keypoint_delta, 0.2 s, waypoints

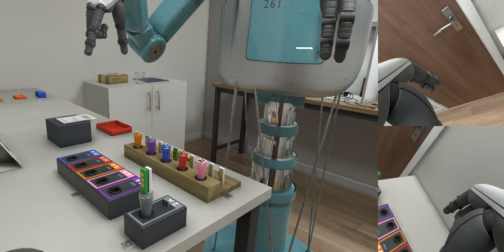R -170 20 620, 0 100 0, -39 0 -92, 72, tips 15 -12 123, 15 105 124, 6 44 75. L 207 3 437, 0 100 0, 39 0 92, 96, tips 15 12 123, 21 -106 124, 4 -106 125. Base. Camera 313, 1 28 96, 100 -4 0

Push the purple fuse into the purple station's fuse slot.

R501514501494500484507500516t500511502i500484502m500500500 B500500500
